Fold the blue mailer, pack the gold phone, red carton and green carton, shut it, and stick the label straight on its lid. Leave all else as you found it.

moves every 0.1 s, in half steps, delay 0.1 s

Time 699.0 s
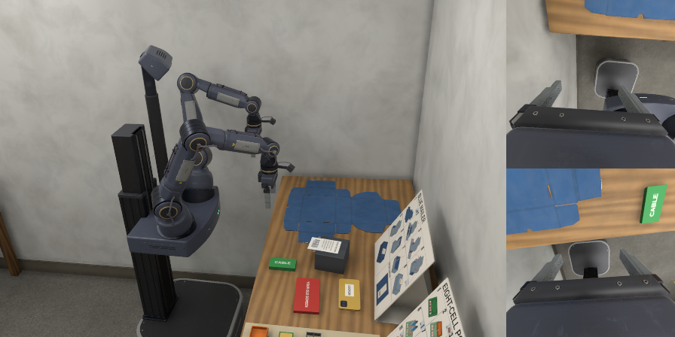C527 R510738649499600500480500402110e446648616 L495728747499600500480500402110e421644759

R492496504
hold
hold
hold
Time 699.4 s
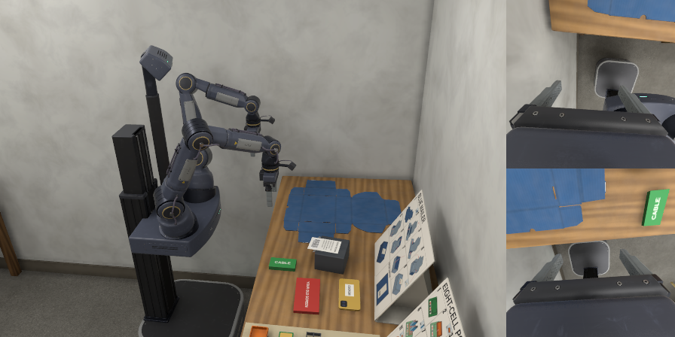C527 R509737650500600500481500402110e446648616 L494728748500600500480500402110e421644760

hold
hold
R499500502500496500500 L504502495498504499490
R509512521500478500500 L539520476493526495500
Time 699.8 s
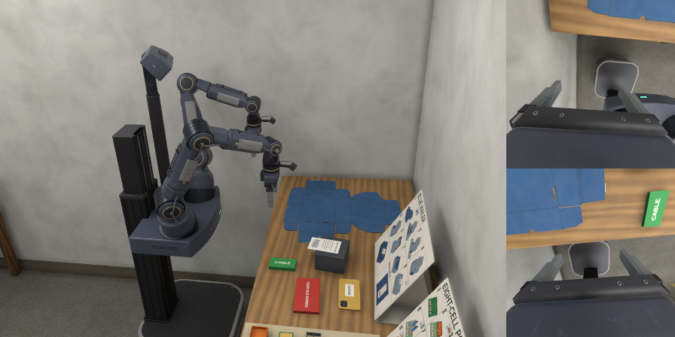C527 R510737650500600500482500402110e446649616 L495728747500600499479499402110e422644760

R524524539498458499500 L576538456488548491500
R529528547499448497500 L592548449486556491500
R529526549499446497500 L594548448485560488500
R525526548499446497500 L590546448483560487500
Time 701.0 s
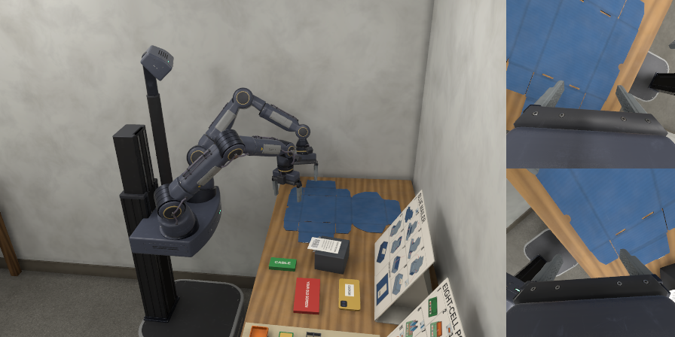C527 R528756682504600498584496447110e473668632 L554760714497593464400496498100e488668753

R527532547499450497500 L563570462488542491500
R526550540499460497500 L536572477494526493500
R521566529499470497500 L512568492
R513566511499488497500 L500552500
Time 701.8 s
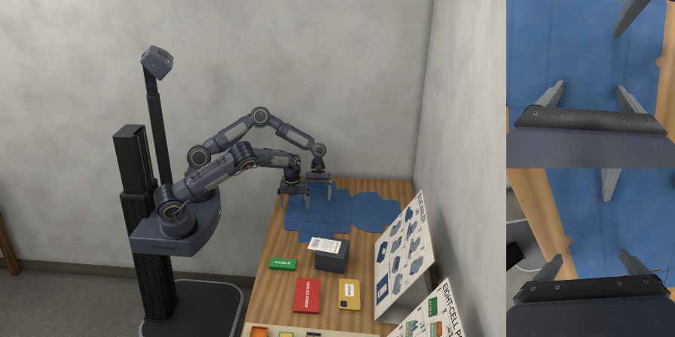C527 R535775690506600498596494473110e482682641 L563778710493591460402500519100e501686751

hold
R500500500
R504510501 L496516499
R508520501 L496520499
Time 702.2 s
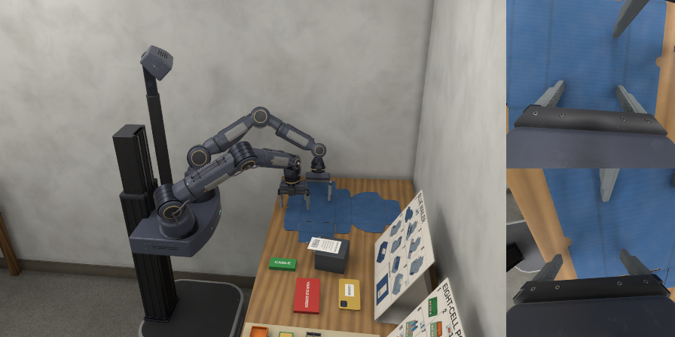C527 R536776691506600499596494473110e483683641 L563778710492591460402500519100e501687751

R509520499 L496522499
R508516496 L496526499
R515508495 L492526499
R524506494 L487526501
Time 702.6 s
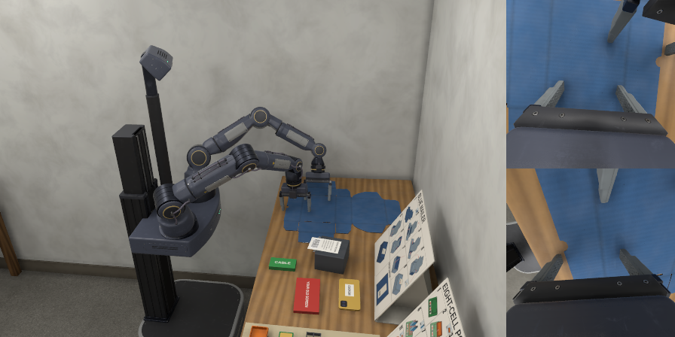C527 R537779691505600499596495473110e484687642 L563778710493591460402500519100e501687751

R522504493 L485526501500500500500
R515498495
R513492494505502491500
R513486494515504489500
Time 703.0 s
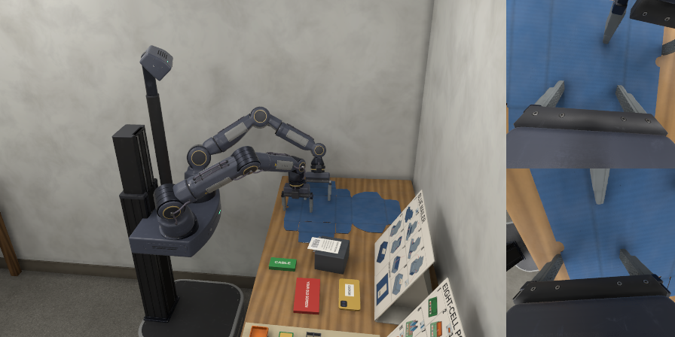C527 R539779691504600500597497474110e485688641 L563778710493591459402500518099e501687752

R513480494525504484500
R512478496530500481500e492476431
R516474502522488481500e495488445
R521472508511476483500e496496471
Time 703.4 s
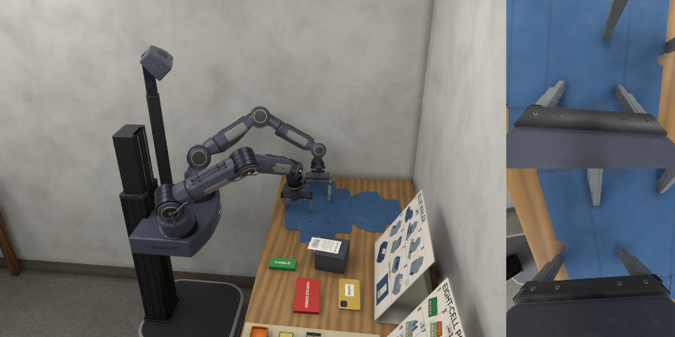C527 R540776691512598519597493477110e484684629 L563778710493591459402500518099e501686752

R524468511501472481500
R525468507493476478485
R518466504486492475500
R514466497481510471463 L485526499
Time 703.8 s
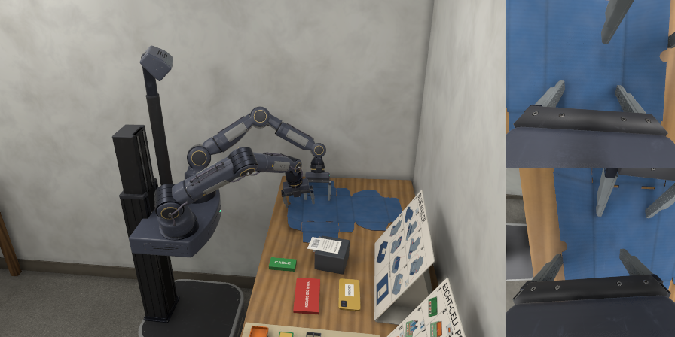C527 R542770692521596516598480494110e482680630 L563778710493591460402500518098e501687752

R510476495479520475500 L488524498
R514492492480522484460 L490520498
R516516491484518503465 L491518496
R514534492490514522460 L493514497
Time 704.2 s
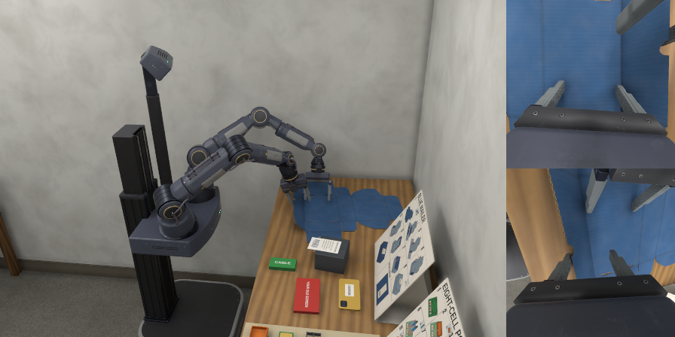C527 R544769691529596499595471485056e479677641 L563778710493591460402500518099e501687752

R501540496498508529470 L494512498
R492538499504504529460 L497510497
R490528498504502523472
R488524498504502518500
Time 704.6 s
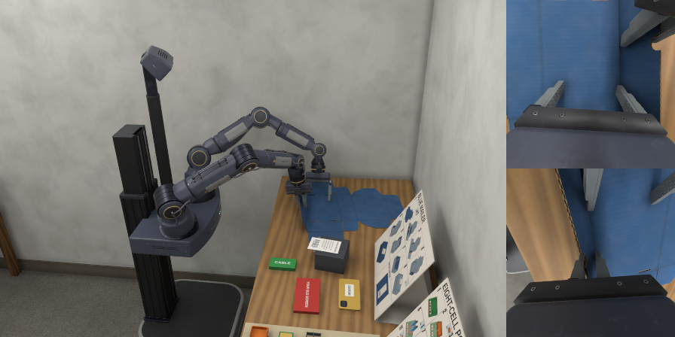C527 R545775691511599499598488482005e484687642 L563778710492591460402500518100e501687752

R481526499
R483528500
R483528500501502509500
hold
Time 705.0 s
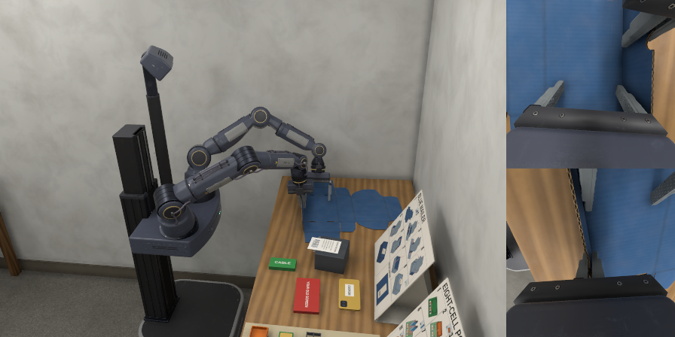C527 R545775691509600499598491483004e485688642 L563778710492591460402500518100e501687752

hold
R483514500 L503486516507496498490
R479502499 L505464532513494499500
R474498497 L497444537516496497500
R461498496500504504500 L482438536516496497500
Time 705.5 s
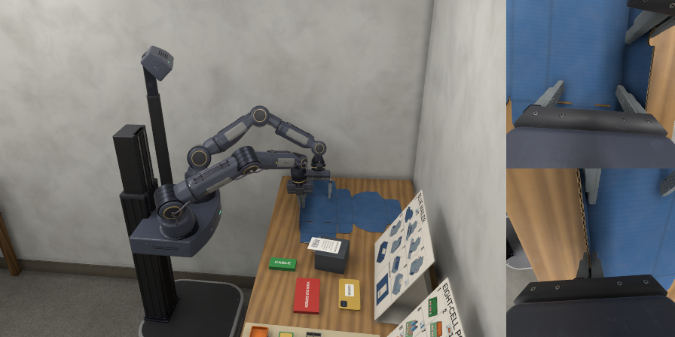C527 R543775691507600499598493482003e484687642 L564774714494594465401500516100e498681751

R448498496501504503500 L469442537516496497500
R444498496501504503500 L459448536516498497484
R440500495501506503500 L440456540517500496500
R437500496 L420468543518502498500
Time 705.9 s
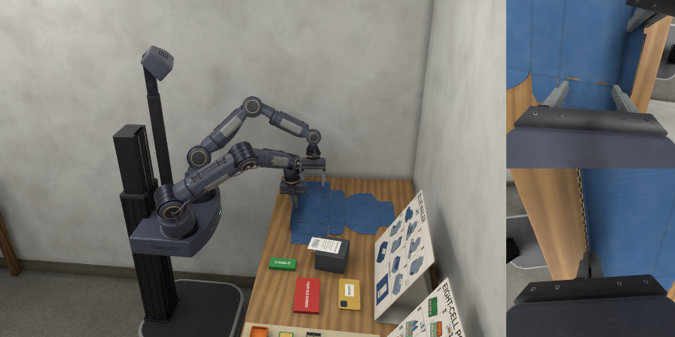C527 R532775690506600499598494479003e481680639 L557762722497597477401500514075e488668753

R433500496500504500500 L404478545518504498500
R436500495499506502500 L401488542516504497500
R440500495501506503500 L409506537516504497500
R445500494e488480487 L421526528515504499500
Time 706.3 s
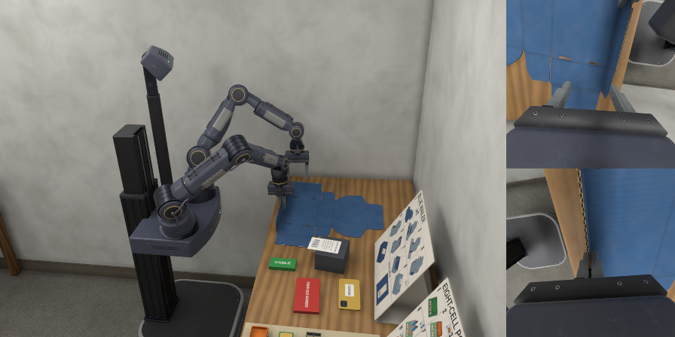C527 R519775689506600499597494475003e476672637 L537758732499599489401501516075e473656755

R450500496501502503500e489484489 L444546513511504500500
R460500498501504503500e491488495 L466556500506504500500
R477506498 L501542492
R490512498 L531522486498500499500
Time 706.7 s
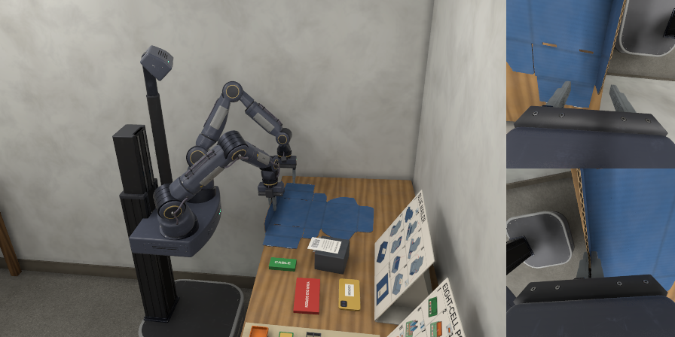C527 R510775689505600499596494473003e474669636 L527768734499600496402500519075e474656754

R496518499 L547508473491500501500
R496526499 L546502462486500503500
R496528499 L534500449484500503500
L519500439482500504500
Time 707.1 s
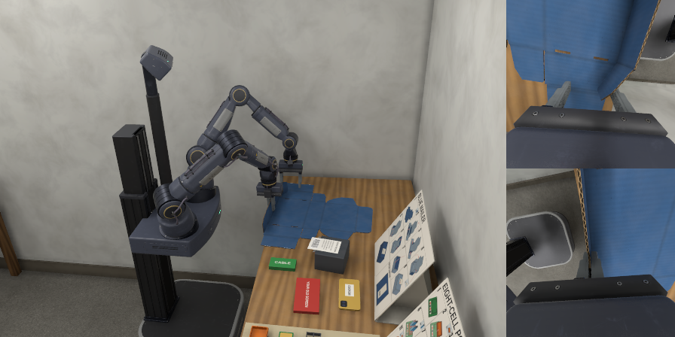C527 R509775689506600499596494473003e474669636 L536770728497599488402500519075e482662754

L506500434480500503500
L493500438482500502500
L471500451489500502500
L457498467
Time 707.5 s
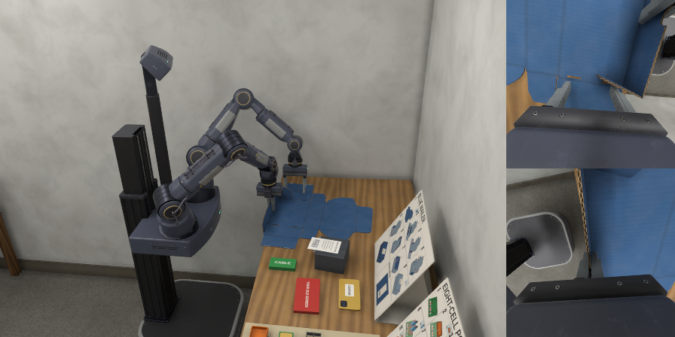C527 R509775689506600499596494473003e474669636 L537770715495597476402500519075e484664754

R496528499499500502500 L455498483
L462498494
L478498500
L496500500501498503487
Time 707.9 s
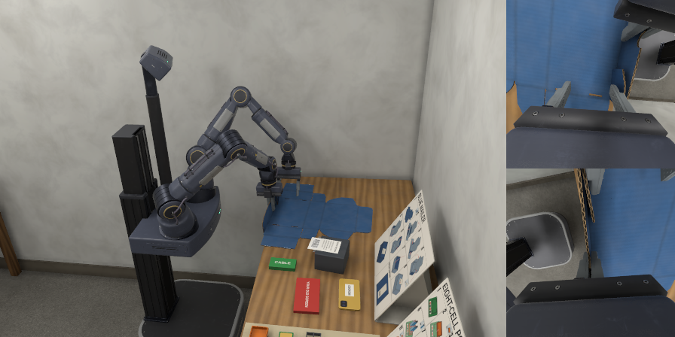C527 R509775689507600499596492473003e473668637 L529770711496597475402501519073e480661754

L533500497507490503500
L574498498514478503460
L594500512518456504460
L588502529518436504460
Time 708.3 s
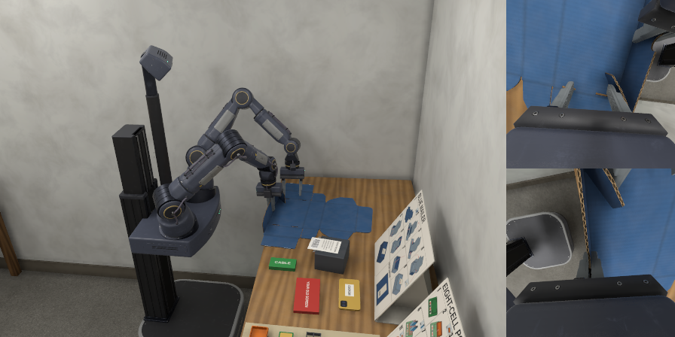C527 R509775689507600499596493473003e473669637 L539770711496598481400498507049e487665747

L572500542517422506460
L559502548515414506472
L553506552513412505500
L551508553513412505500
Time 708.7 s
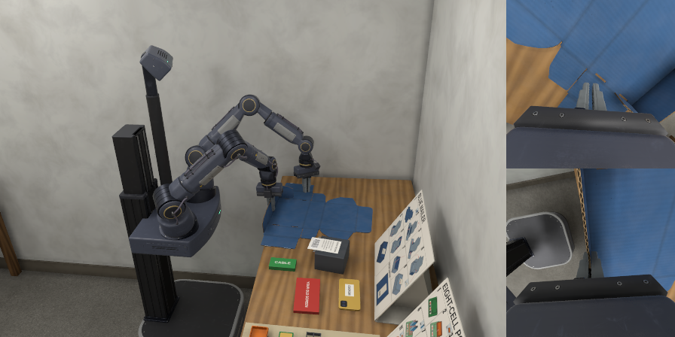C527 R509775689507600499596493473003e473669637 L554771721500600492414495450000e492669740

L548512554512414502500
L547516552511418498500
L540514547510426497500
L534512540507440498500
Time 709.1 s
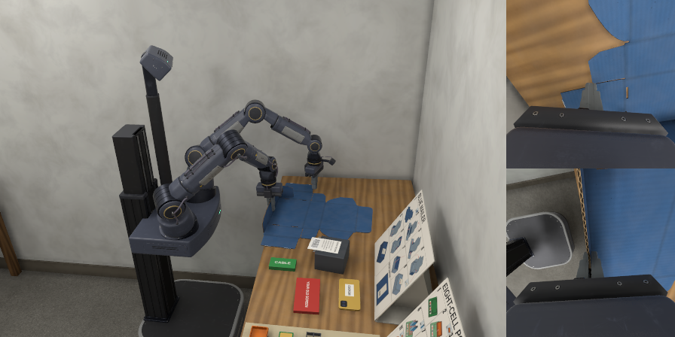C527 R509775689507600499596493473003e473669637 L565774732501600501461501408000e498676735

L519506524504466500500
hold
hold
hold
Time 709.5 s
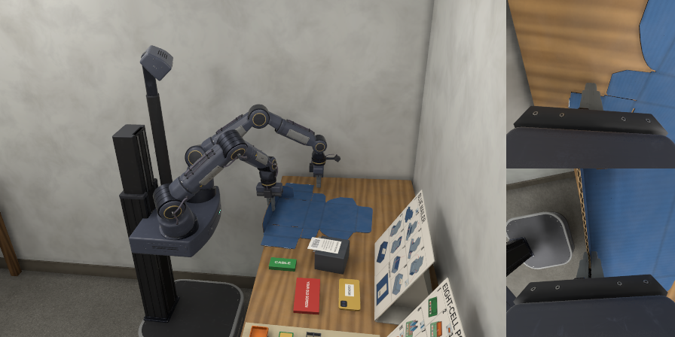C527 R509775689507600499596493473003e473669637 L568775736501600504481504402000e500678734

hold
hold
L504512478500510500500
L507524458500516500500
L506526468500512500500
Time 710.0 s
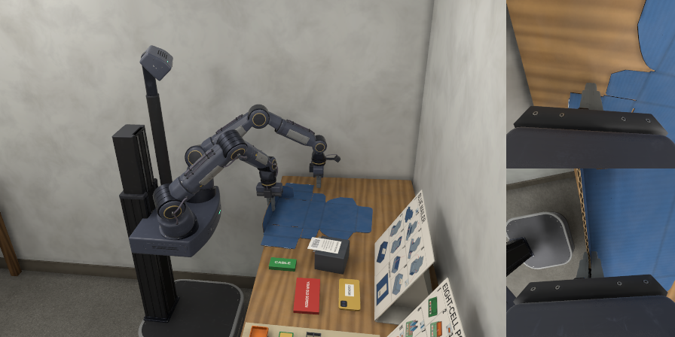C527 R509775689507600499596493473003e473669637 L569777733501600503477503403000e501680732

L500518487
L498510495
L496506492
L493506485
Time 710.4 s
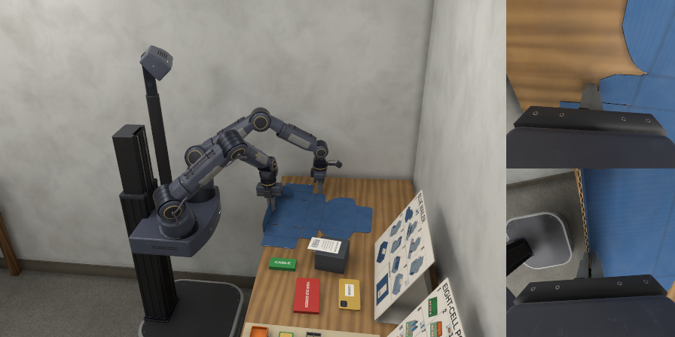C527 R509775689507600499596493473003e473669637 L570780730501600504473504404000e502681731

L492506476
L491502478
L494496487
L494492487
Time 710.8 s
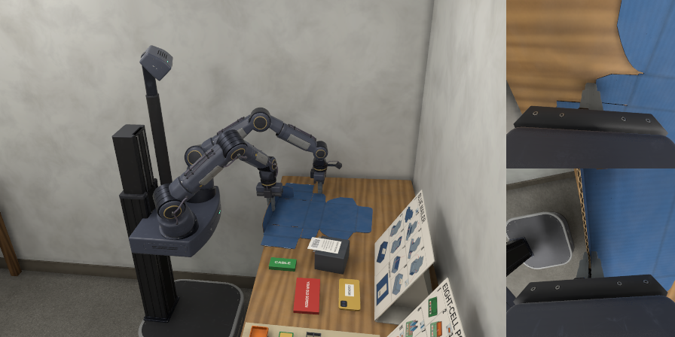C527 R509775689507600499596493473003e473669636 L569780729501600505473505404000e501681730

L494486487
L494484487493500502500
L492482486488502504500
L491478484478502509500
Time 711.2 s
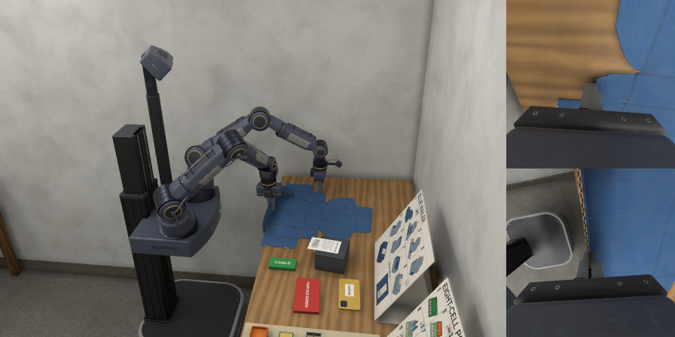C527 R509775689507600499596493473003e473669636 L569777728501600503474503404000e500679731

L491476479466504511500
L489478472461522507500
L486480463461546502500
L480484450466572494500
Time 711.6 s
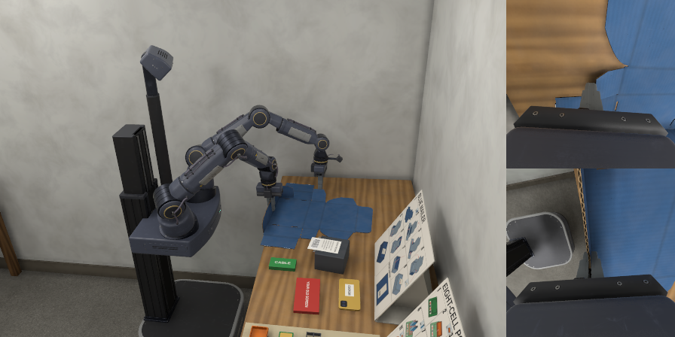C527 R509775689507600499596493472003e473669636 L569771726496598481463481409000e500681742

L474492437476590485500
L474498433494594476500
L481494437511594472500
L482506440519594473500
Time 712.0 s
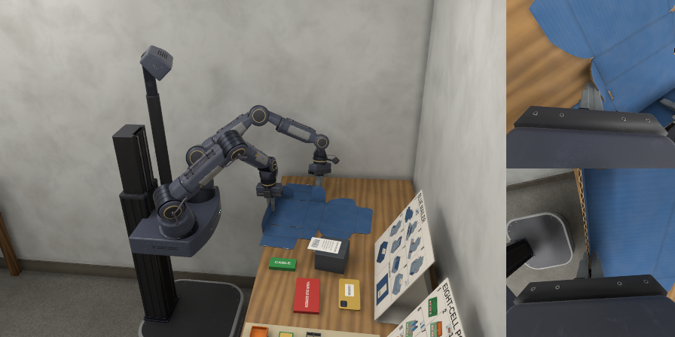C527 R509775689506600499596494472003e473669636 L565770713493596474414481453000e499679741

L483518442522592476500e498488448
L485530454520584482500e501498451
L487534465520572486500
L494530483515542493500
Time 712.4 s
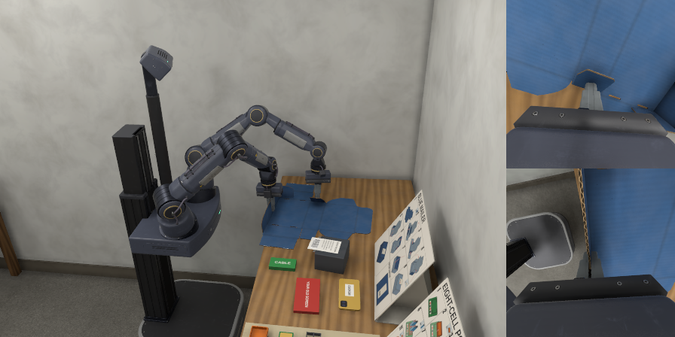C527 R509775689506600499596494472003e473669637 L562774702498600493401499515000e500678731

L498518493510514495500
L500510500
L499500502502498501540
L500482506500498500540
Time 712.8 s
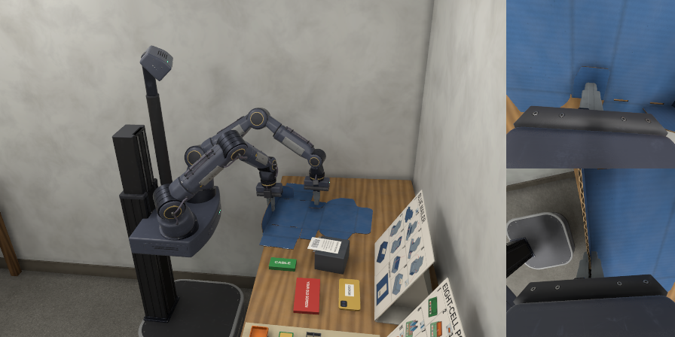C527 R509775689506600499596494472003e474669637 L561778701500600500404500528000e500679728

L501462513500498500540
L505458521500498500540
L508468529500500500540
L508480531500500500540
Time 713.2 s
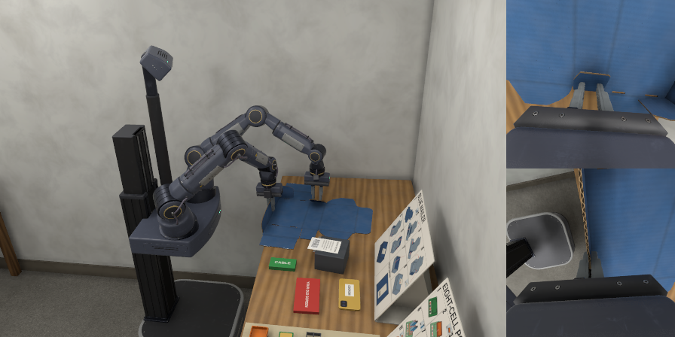C527 R509775689506600499596494472003e473669637 L562771704500600500404500527036e498675731

L508488529500500500532
L506500519
L504508512
hold
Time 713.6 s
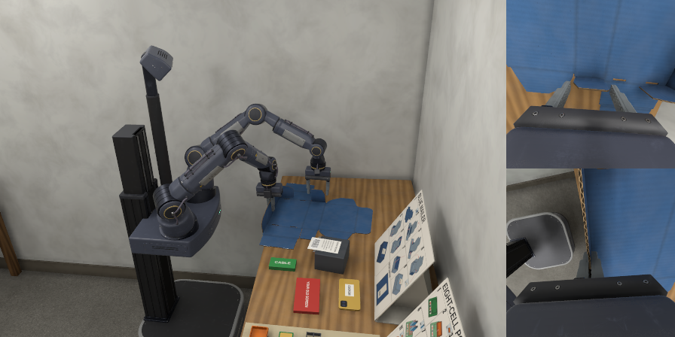C527 R509775689506600499596494472003e473669637 L564769709500600500404500527075e498676733

L501502503
hold
hold
hold
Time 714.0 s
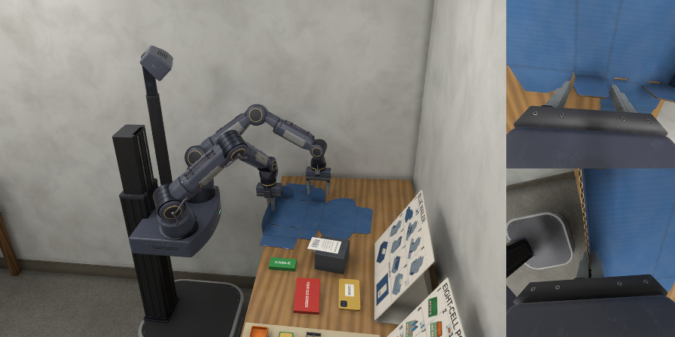C527 R509775689506600499596494472003e473669637 L564770710500600500404500527075e498676734

R499526497 L487496500500502500500
R499528497 L474492501
L469482503500502500500
L462476509
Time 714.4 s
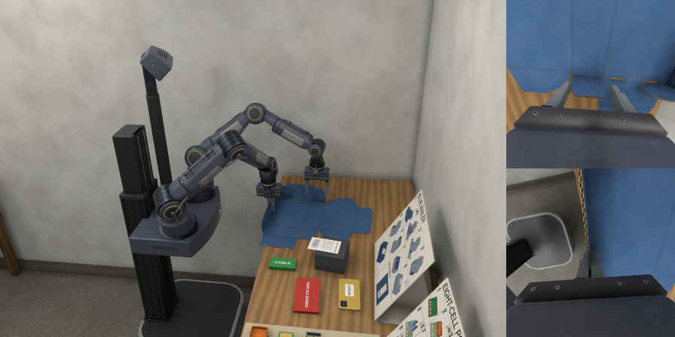C527 R509775689506600499596494472003e474669637 L562768710501600500404501528077e495672735

L452474514
L444478518
L442486519
L439496520
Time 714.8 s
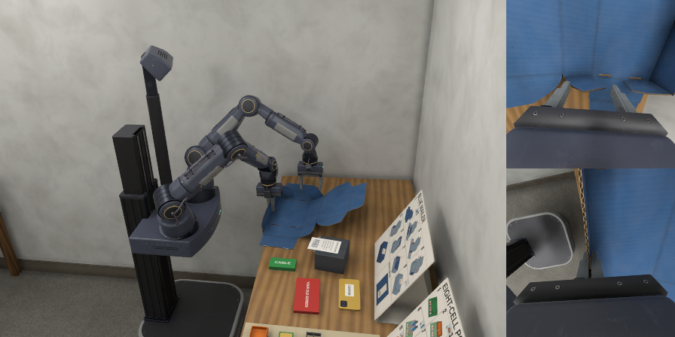C527 R509775689506600499596494472003e474669637 L553762712503600499404503528077e488664739

L439506520
L444514519
L453518517
L461520513502500507486
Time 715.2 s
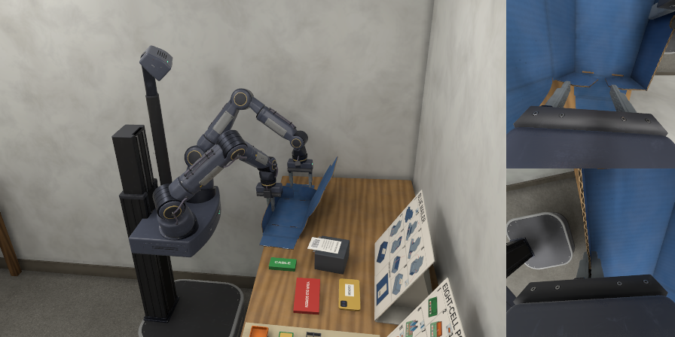C527 R509775689506600499596494472003e474669637 L542761715502600499404503529076e481658742

R498526495502500507500 L471520510
R498524493503500510500 L478518509
R501524492501496509500 L479516511502494505500
R507524492500492504500 L484514513501488503500
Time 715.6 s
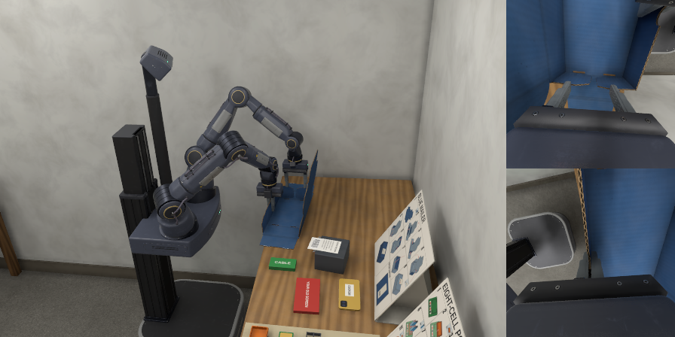C527 R509775689503600500596497472003e475670635 L538762717501600499404501528063e480657743

R510524491499486502500 L488512515501486503500
R514524490500484500523 L486514514500488504500
L490514509
R504522495
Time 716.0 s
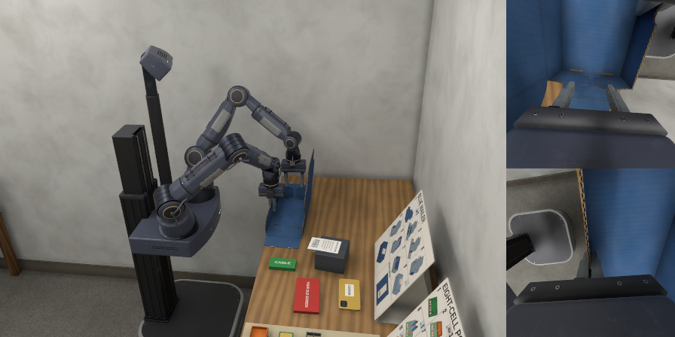C527 R511775688502600500598498480003e476671634 L537762719502600499402502520060e479657744

L490512503501498503500
R500504500500498500500
hold
hold
